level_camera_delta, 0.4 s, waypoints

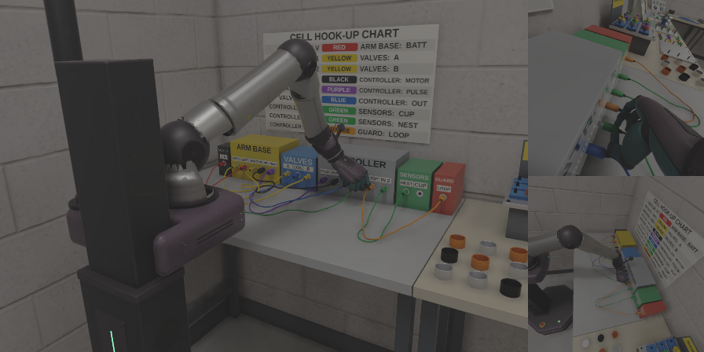R 282 461 1313, 14 92 38, 80 12 -59, 3, tips 18 34 106, 18 57 108, 7 45 63, -10 43 56, -22 42 51. Base. Camera 509, -1 29 96, 100 4 0

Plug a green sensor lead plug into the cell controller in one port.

R502500504500499500497t502510496i503488491m500500500r500500500l500500500 B500501500
